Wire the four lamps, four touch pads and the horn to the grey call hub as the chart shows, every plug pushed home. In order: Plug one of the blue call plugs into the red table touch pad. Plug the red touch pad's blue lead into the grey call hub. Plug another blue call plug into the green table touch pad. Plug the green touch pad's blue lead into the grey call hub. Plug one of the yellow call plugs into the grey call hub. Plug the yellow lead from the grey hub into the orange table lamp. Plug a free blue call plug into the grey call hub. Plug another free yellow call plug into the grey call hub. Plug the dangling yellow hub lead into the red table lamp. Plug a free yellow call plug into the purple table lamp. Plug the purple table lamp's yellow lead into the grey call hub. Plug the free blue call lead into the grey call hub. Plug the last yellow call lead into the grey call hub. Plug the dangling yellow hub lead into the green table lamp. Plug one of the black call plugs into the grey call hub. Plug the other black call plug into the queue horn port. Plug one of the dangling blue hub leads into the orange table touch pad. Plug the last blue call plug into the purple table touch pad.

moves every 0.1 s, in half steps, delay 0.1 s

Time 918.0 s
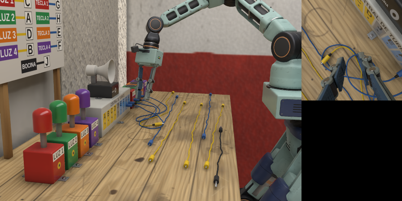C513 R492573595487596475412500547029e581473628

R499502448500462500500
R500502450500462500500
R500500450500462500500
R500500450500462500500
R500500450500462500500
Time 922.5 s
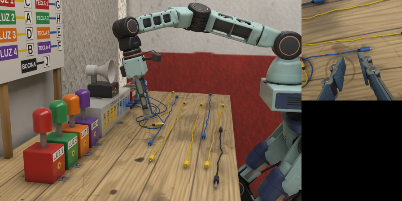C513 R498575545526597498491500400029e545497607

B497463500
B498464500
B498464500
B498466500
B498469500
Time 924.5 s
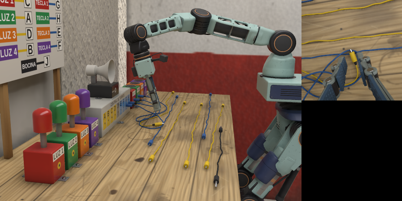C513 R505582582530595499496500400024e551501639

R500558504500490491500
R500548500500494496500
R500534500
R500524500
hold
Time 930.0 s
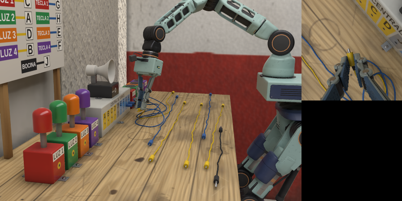C513 R490580584482596478423500564012e564474649

R490496499502540499500
R490498499502538499500
R490498499502538499500
R490498499500540500500
R488498500500538500500
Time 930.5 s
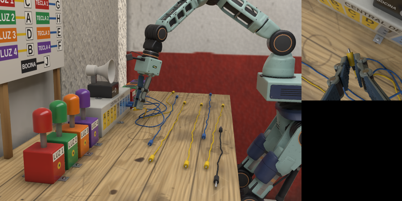C513 R487579584476596486449500586012e565470641

R488500500502538499500
R490502499502538499500
R490502499502540499500
R488502500502540499500e497508470
R488504500501540497500e494512472
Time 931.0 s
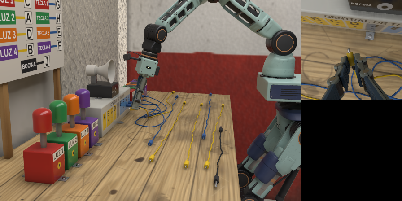C513 R484579584473596497487500599012e565469629

R490508499499538498500
R491512500500538500500
R487524500502530499500
R480532502500520500500
R472528504500510500500
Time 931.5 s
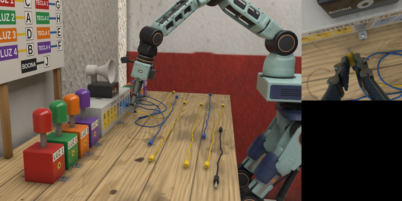C513 R481583584475597504515500599012e564472622

R470516507
R480506504
hold
hold
hold
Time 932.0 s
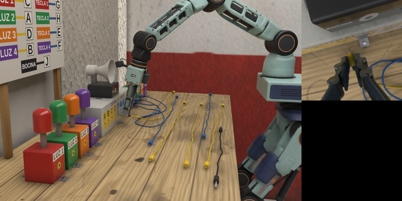C513 R476586584474597505518500598012e560478621

R496498497500502500500
R492496493499506498500
R488496495
R484498500
R481500503
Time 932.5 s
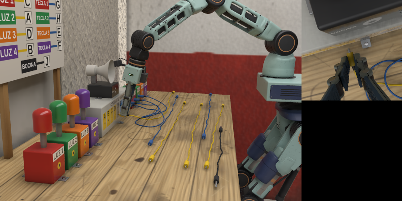C513 R474586584475597505521500598012e559480620

R484500504
R484500504
R481500503
R478500505
R475500505
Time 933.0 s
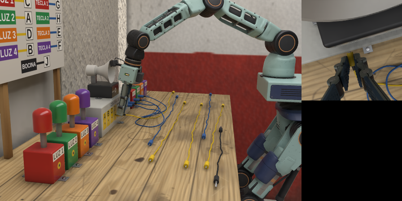C513 R471586584477597505520500598012e557484620

R478500505
hold
R492500502
R498500501
R503500501
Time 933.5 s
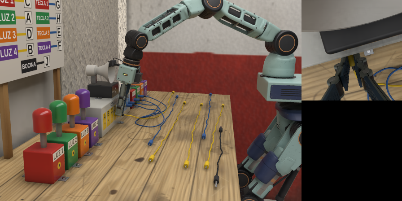C513 R470586584476597505520500598012e557485620

R503500501
R503500501
hold
hold
R503500501500500500517
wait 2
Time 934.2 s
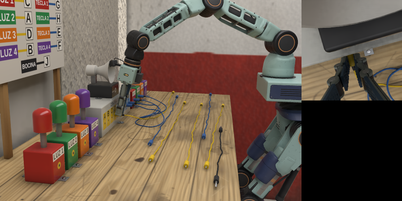C513 R470586585475597505520500598016e558483620

hold
hold
hold
R506484499
R516458496
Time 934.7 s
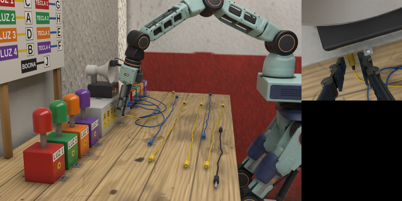C513 R470585584475597505520500598029e558482620

R535442501500506500500
R557442512502518499500
R564456538501524497500e546430521
R554476569499526498500e537444534
R541494596501528497500e533456539
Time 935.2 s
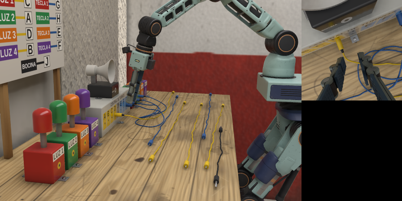C513 R484572592476597509535501594029e569465624

R535500602501528497500e527464537
R532502601502528499500e525470537
R532502604502528499500e525474534
R532502604501526497500
R529502603499526498500
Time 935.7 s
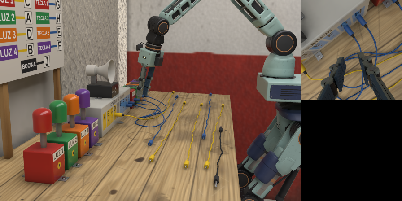C513 R493573620479597515558500582029e576457634

R530502605500528500500
R529502603502528499500
R529502603502528499500
R531502602502528499500
R533502605502528499500
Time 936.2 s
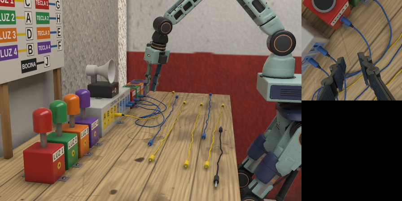C513 R501573648484597519577500564029e581452642

R529500603500526500500
R528500601500526500500e512496539
R529502603502526499500
R530504605502528499500
R530502605500528500500
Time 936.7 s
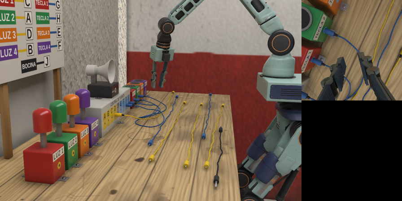C513 R508574673488597523589500545029e584451649

R529500603500528500500
R532502604502528499500
R529502603502526499500
R528502601500526500500
R530502605500526500500
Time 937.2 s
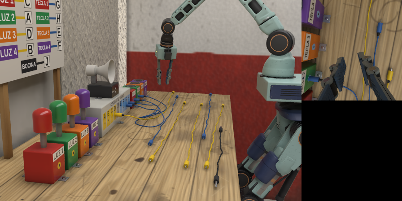C513 R517574704495597525598500518029e585454660

R529502603500526500500e503518544
R529504603503528501500e501522547
R530508605502528499500e497528545
R529516598502526499500
R526526589500524500500
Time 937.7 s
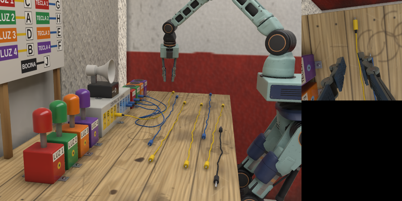C513 R525576732502597525600499493030e585461673

R521534573501520502500
R516538555503514501500
R509528534503508501500
R503512514
hold
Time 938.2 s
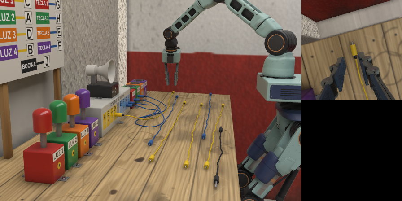C513 R529583745505597525598500481029e582469680

hold
hold
hold
R507518508500502500500
R511538517500504500500
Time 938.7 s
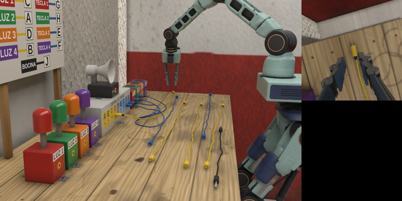C513 R529583745505597526598500482029e582468679

R511548517500504500500
R507544508
R504532503
R503524501
R500512500
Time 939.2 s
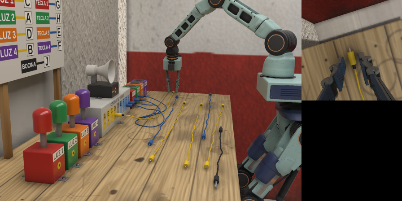C513 R531594747505597525598500479029e580474683

hold
hold
R500500500500500500470
hold
hold
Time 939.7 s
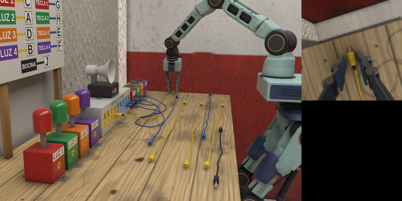C513 R531595747505597526598500480017e579475683

hold
hold
hold
hold
hold
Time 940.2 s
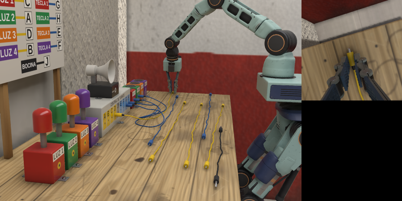C513 R531595747505597526598500480012e579475683

R500476496
R498452488500496500500
R492434468500486500500e525452479
R487432448499474498500
R482438430499468498500
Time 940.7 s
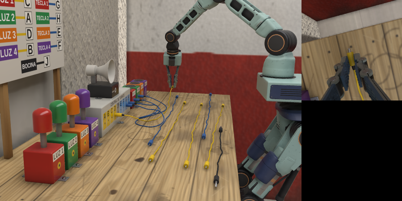C513 R529583741503596526599500489012e584465678

R478448414500466500500
R478466405500468500500
R479480400499466498500
R478490398499466498500
R477496396497466499500
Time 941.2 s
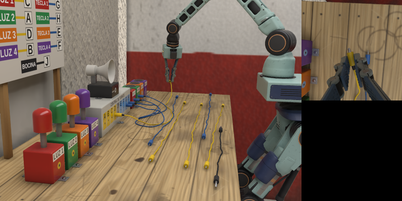C513 R523574715495596526598500522012e589453665

R477500399497468499500
R478500401498468501500e508484473
R478500401500468500500e507486476
R478500398500466500500
R477500396497466499500
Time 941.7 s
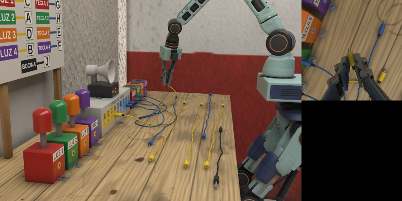C513 R518574691488596523588500547012e590450658

R478500398497466499500
R478500401498466501500
R477500399498466501500
R477500399500466500500
R477500399500466500500
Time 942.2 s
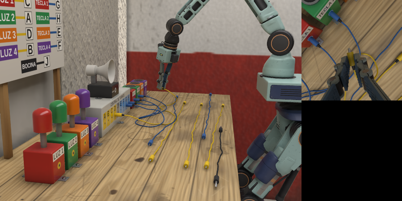C513 R511574660481597517566500575012e589448649

R477500396500466500500
R477500399498468501500
R478502401498468501500e483510486
R476500397498466501500
R476498402498466501500
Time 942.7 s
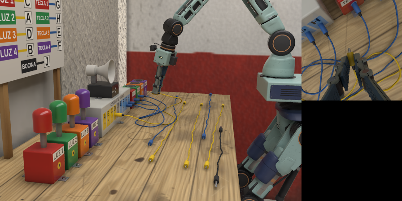C513 R505575635477597511543500590012e586449644

R478500402498468501500
R480500418500472500500
R485500435500478500500
R491500462498488501500
hold
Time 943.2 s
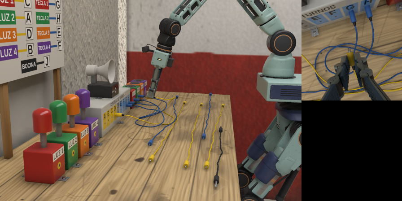C513 R500574613475597505519500598012e581453638

hold
hold
hold
B500502500
B500504500
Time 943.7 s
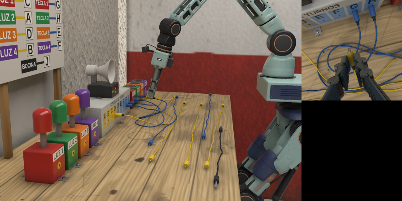C513 R500574613474597504518500598012e581453638

B501507500
B501511500
B501514500
R501500497502500499500 B501516500
R500500500 B501519500
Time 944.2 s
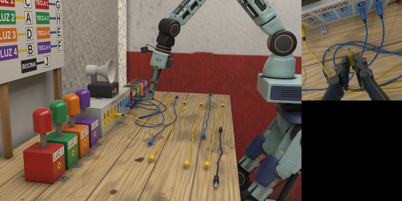C513 R499574607474597505518500598012e579453632

B501522500
B501525500
B502526500
B502528500
B502531500
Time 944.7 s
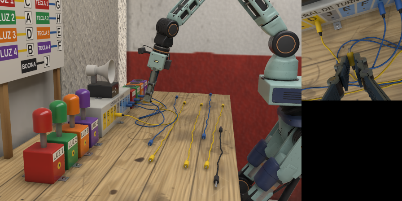C513 R496574594475597505518500598012e577453619

B502533501
B502535501
B502536500
B502537500
B502537500
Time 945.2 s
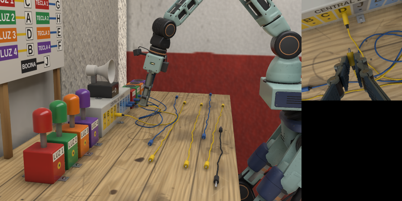C513 R493574575475597505518500598012e573453600

B502538500
B502539500
B503540500
B503541500
B502540500
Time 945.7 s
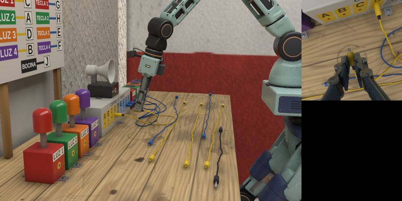C513 R489574554475597505518500598012e569453579

B502539500
B502539500
R500500500 B502538501
B502537501
B503535500
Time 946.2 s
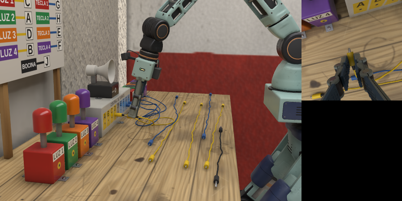C513 R485574533475597505518500598012e566453558

B503534500
B502531500
B501529500
B501528500
B502526500
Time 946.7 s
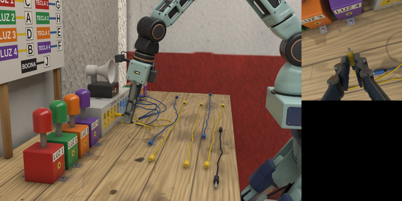C513 R482574517475597505518500598012e562453542

B502523500
B501520500
B501518500
B501515500
B501512500
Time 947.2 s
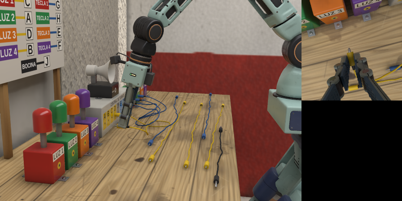C513 R480574506475597505518500598012e560453531

B500509500
B500506500
hold
hold
hold
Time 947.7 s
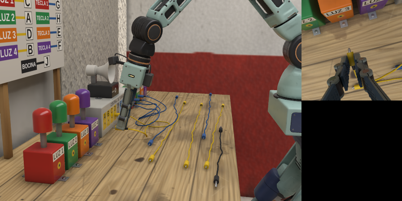C513 R479574503475597505518500598012e560453528

hold
R480506502
R458514502
R443530504
R440540503
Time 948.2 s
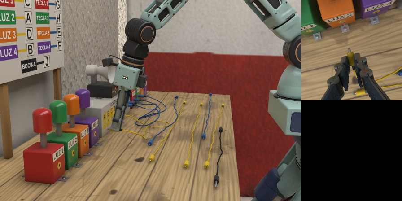C513 R472578504475597505518499598012e554458529

R448550505
R460552506
R466536505499500503500
R471514505
R484502504
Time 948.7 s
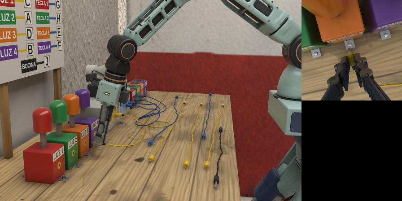C513 R461588505475597505518500598012e545469528

R495500503
R500500500
hold
R500500500
R494500501
R488500502
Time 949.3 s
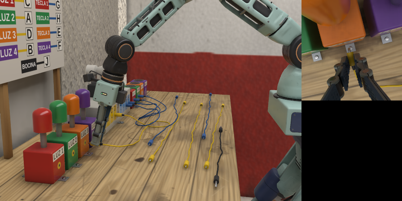C513 R460588506474597505518500598012e544470528

R484500504
R484498504
R485498501
R481498503
R477498504
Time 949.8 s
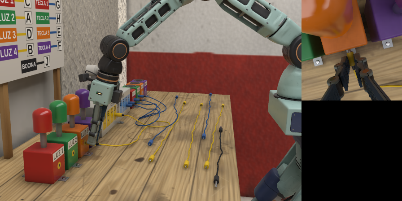C513 R457588506476597505518499598012e542473529

R475498505
R475498505
R483498502
R491498500
R497500499
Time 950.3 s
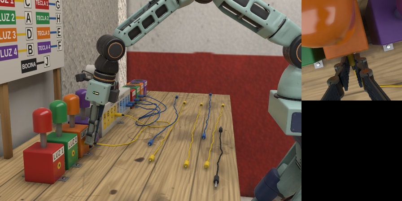C513 R455588507476597505518499598012e542474529

R502500499
R502500499
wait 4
R504498498
hold
hold
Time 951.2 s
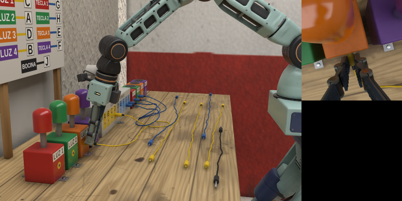C513 R455588507474597505518500598012e542472529

R504498498500500500517
hold
hold
hold
hold
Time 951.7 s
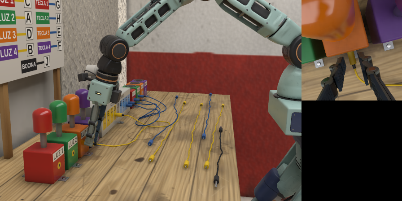C513 R456588506474597505518500598030e543472529

hold
R504488500
R514462497
R523448496500492500500e526466518
R528452496500478500500e528466530
R530464500500466500500e528470535
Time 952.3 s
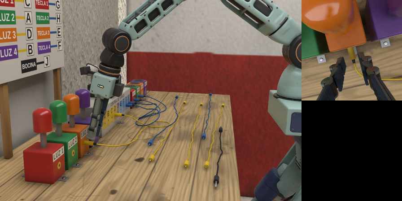C513 R459580506474596504514500599030e548465532

R531472499499464498500
R535478506499464498500
R537484514500462500500
R537490518500464500500
R538494523499464498500
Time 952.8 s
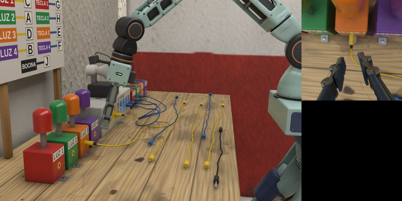C513 R468574507474596496484499599030e554460540

R536496524499464498500
R535498526500462500500
R535500526500464500500
R533502527499464498500
R533504527499464498500
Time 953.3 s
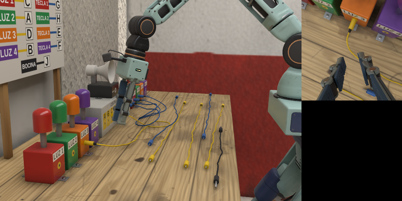C513 R478573514477597487448499586030e562458555

R534504529500464500500
R532504530500464500500
R532506530499464498500
R531508528499464498500
R533508527500464500500
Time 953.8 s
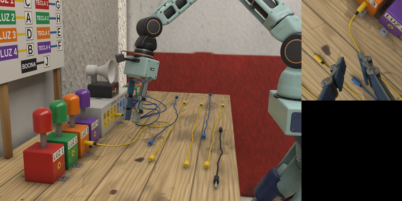C513 R487574522484597480423500563030e568461568

R532510526500464500500
R531514527500462500500e515528549
R528518526500464500500
R527522524500464500500
R528526521500468500500
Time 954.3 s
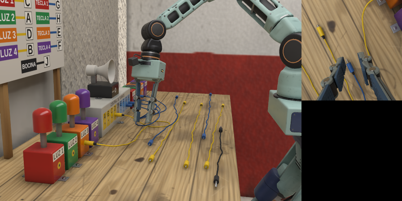C513 R496578530491597476406499534030e571467579

R525528521499476498500
R519522517500486500500
R508510507500494500500
R503502501
hold
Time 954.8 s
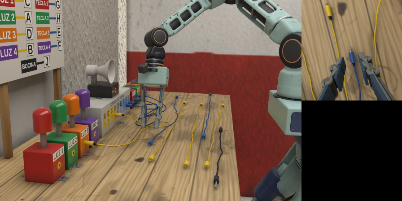C513 R501583533495597474402500518030e573471583

hold
hold
hold
R498500501
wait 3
R503524501500502500500
